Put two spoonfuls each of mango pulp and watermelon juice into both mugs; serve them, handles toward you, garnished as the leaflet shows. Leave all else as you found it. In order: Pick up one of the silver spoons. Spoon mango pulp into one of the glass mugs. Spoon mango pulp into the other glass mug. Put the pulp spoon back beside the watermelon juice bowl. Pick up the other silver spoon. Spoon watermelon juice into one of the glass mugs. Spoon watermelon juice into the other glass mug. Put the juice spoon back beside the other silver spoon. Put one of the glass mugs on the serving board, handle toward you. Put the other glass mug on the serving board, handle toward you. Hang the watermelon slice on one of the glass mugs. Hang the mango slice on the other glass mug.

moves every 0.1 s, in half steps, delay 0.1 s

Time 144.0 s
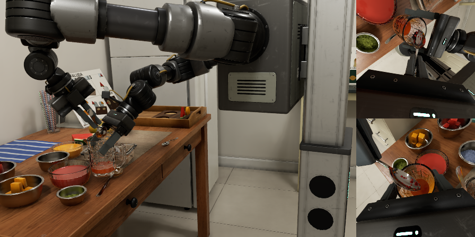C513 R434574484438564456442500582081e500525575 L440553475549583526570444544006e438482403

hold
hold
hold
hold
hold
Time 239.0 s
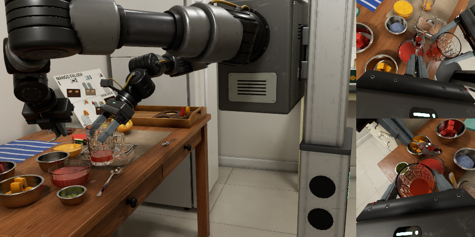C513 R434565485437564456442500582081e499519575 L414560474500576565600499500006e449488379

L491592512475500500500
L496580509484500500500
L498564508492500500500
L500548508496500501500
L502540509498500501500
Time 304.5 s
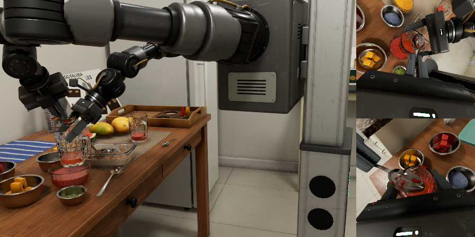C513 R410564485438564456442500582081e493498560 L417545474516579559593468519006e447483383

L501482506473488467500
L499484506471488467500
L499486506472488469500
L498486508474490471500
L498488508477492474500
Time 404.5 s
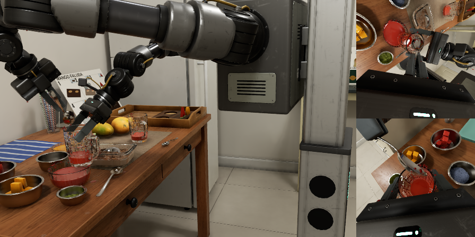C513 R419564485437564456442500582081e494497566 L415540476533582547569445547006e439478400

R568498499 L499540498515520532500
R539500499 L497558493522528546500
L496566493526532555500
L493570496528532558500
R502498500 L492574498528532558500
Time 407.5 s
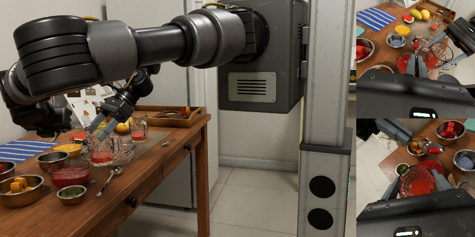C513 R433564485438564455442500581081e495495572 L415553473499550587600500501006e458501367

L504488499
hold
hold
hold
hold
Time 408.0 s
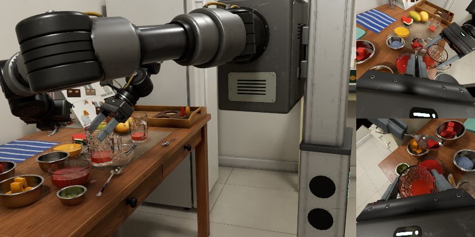C513 R433564485438564455442500581081e495495572 L416550473500550587600500501006e459500366

hold
hold
hold
hold
hold
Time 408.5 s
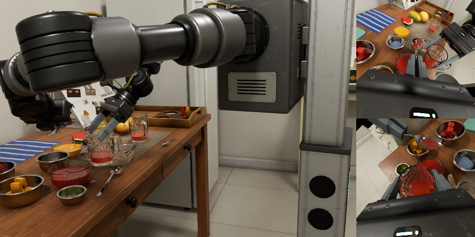C513 R433564485438564455442500581081e495495572 L416550473500550587600500501006e459500366

hold
hold
hold
hold
hold
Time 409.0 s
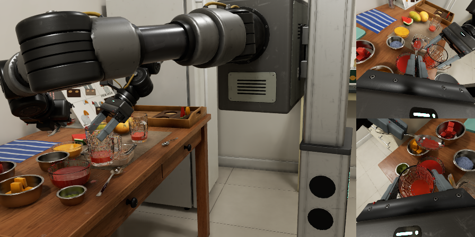C513 R433564485438564455442500581081e495495572 L416550473500550587600500501006e459500366

hold
hold
hold
hold
hold
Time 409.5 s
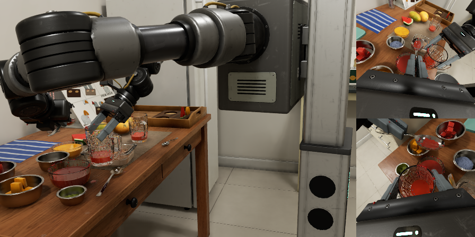C513 R433564485438564455442500581081e495495572 L416550473500550587600500501006e459500366

hold
hold
hold
hold
hold
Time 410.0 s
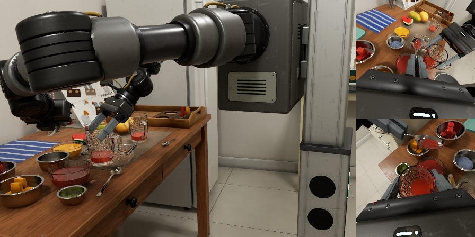C513 R433564485438564455442500581081e495495572 L416550473500550587600500501006e459500366

hold
hold
hold
hold
hold
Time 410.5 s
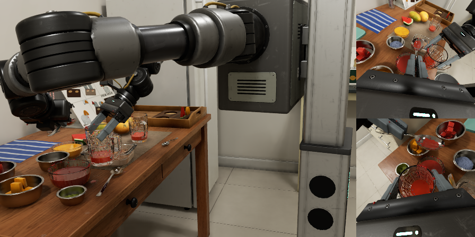C513 R433564485438564455442500581081e495495572 L416550473500550587600500501006e459500366

hold
R484496500
R465496500
R445496499
R434498499
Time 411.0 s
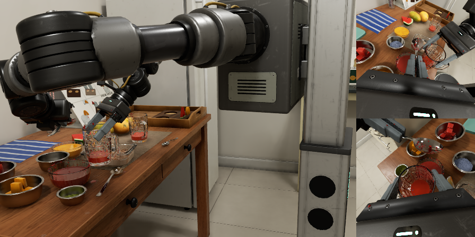C513 R430564485438564455442500581081e495495571 L416550473499550587600500501006e459500366

R430496500500502502500
R432496503 L502498500498500500500
R444496501 L502492500490496489500
R459496501e494504480 L504486501483492477500e484476515
R479496501e496496481 L505482503476488470500
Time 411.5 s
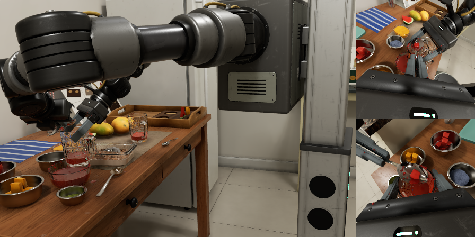C513 R413564485437564455442500582081e493498563 L416550473500552586600497502006e459500366

Re497494493 L505482505474488469500
L503482505472488469500
L503482505473488467500
L501482504473486467500
L501482506473486467500
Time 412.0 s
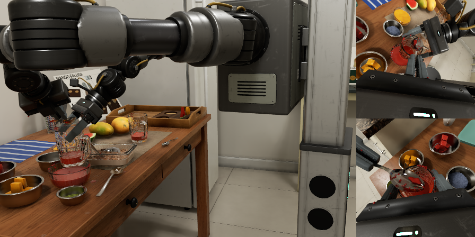C513 R411564485437564456442500582081e493498561 L416546473508568573595473515006e453493374

L501482506473488467500
L500484508473488467500
L498484508472488469500
L498484508474488469500
L496486507476488470500
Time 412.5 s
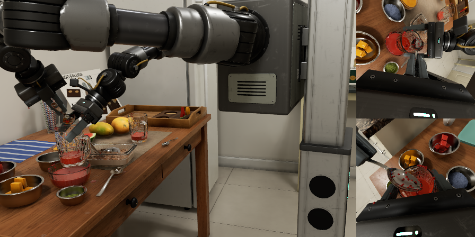C513 R411564485437564456442500582081e493498561 L416542475521579558581453534006e444485387

L498490508478490472500
L499492506485494484500
hold
hold
hold
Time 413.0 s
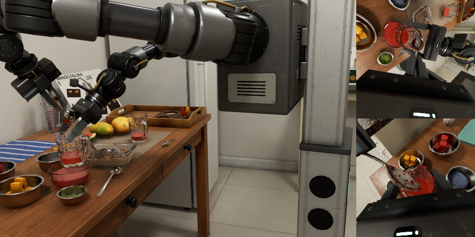C513 R411564485437564456442500582081e493498561 L415539476532582548569445547006e440480399

hold
hold
hold
hold
hold
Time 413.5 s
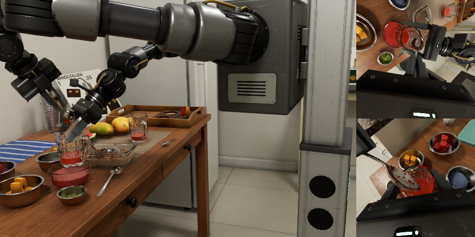C513 R411564485437564456442500582081e493498561 L415539476532582548569445547006e440480399

hold
hold
hold
hold
hold
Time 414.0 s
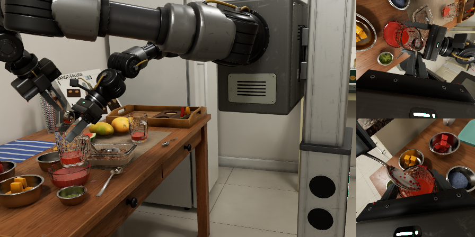C513 R411564485437564456442500582081e493498561 L415539476532582548569445547006e440480399

hold
R522494501
R549492501
R574490501
R591490499
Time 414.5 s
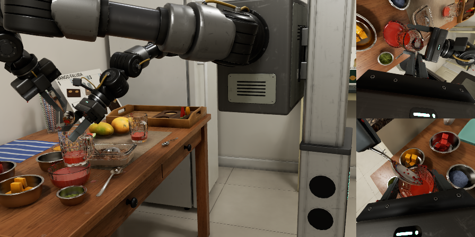C513 R414563485437564456443500582081e493497564 L415540476532582548569445547006e440480399

R597490500
R596490502500500498500
R595490514500502498500
R592490528500506498500
R581490556500512500500
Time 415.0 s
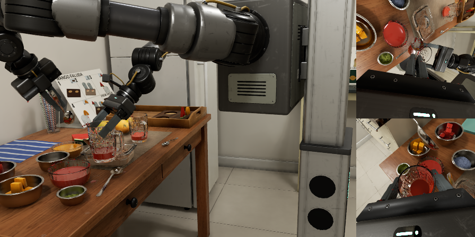C513 R437561486437564456443500582081e496493574 L415539476532582548569445547006e440480399

R572488578500516500500 L502500500501500502500
R562490597500520500500e526474564 L502508499511504513500
R556490601500522500500e529468560 L503518495520510527500
R552490604500522500500e533466561 L502526490532516538500
R551490606500522500500 L501532488539518546500
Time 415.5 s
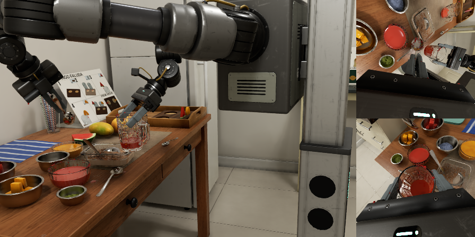C513 R454559505431564465455500589081e501487588 L416541476527581552575449541006e441483394

R545488607500520500500 L500534490540520548500
R542490610500518500500 L497536493540520550500
R537488613500514498500 L495536495542520551500
R535486615500512498500e579494594 L497538495540520550500
R531484614502512500500e593500596 L511542498537522546500
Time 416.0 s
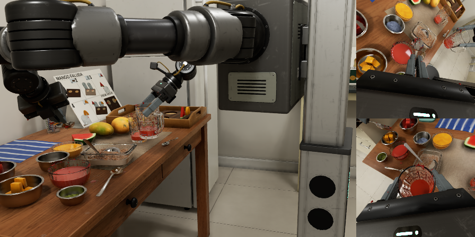C513 R466556531427564476469500595081e514483607 L415550474507567574596475514006e452495374

R529484612500510500500e605508596 L530544503531524536500
R527484611500508500500e618514593 L552544506519522523500
R525484615500508500500e628514585 L568540510508520510500
R525484615500508502500e631516574 L575538511500520502500
R523484612500508502500 L577538514498520500500
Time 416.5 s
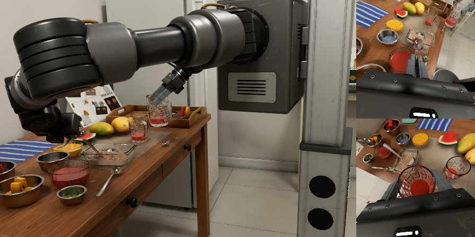C513 R472553559426565482477500597081e540485630 L423561475506552585600500493006e458503368

R521486612500506500500 L577540512498520500500
R517488613500504500500 L575540513498518500500e491508510
R512490614500504500500 L568544516498518500500e486510517
R510492615 L562550523498516501500
R506492614 L551558526496510501500
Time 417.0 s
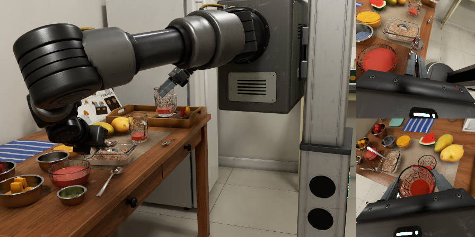C513 R477550587425564486481500598081e571489641 L442571478520554582597500477006e456505370

R504494614 L541562528496506501500
R503494610e555506503 L528564531496502501500
R503494603e545498500 L521564532
R503494583 L516558528496500501500
R504498561 L513554522
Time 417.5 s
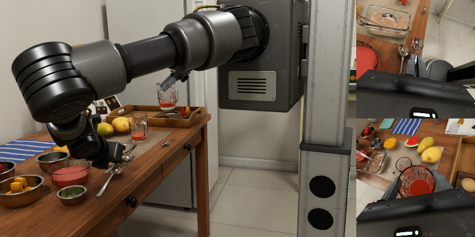C513 R478549612425564486482500598081e588491643 L451584485524556579596500472006e450512379

R501494531 L505534514
L505528505
L500522500
L500522498
L500514498
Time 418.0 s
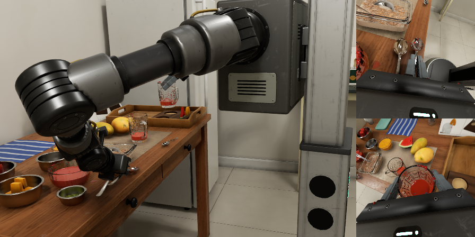C513 R478549622425564486482500598081e591491643 L453595489524558578596499471006e448519384

hold
hold
hold
L500500500500500500521
hold
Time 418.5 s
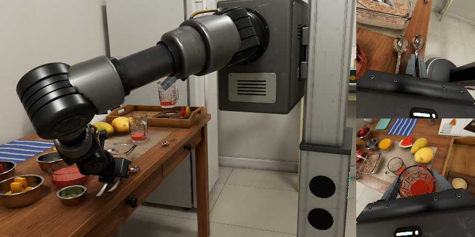C513 R478549622425564486482500598081e591491643 L453597489524558578596500472006e448520384

hold
hold
hold
hold
hold
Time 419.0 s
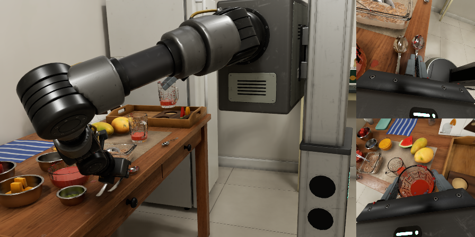C513 R478549622425564486482500598081e591491642 L453597489524557578596499471006e448520384

hold
hold
hold
L500484498
L500456500
